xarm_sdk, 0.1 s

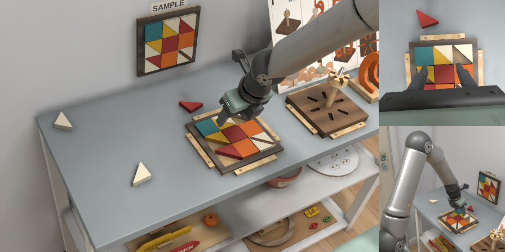R 523 137 66, 35 1 -94, 2 -100 0, 60. Camera -87 681 823, 58 -40 -70, -50 -86 8
arm.set_servo_cartesian([522.8, 136.7, 65.9, -179.9, -20.7, 1.3])
arm.set_gripper_position(460)

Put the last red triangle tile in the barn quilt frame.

arm.set_servo_cartesian([559.6, 144.2, 66.9, -180.3, -20.4, 5.5])
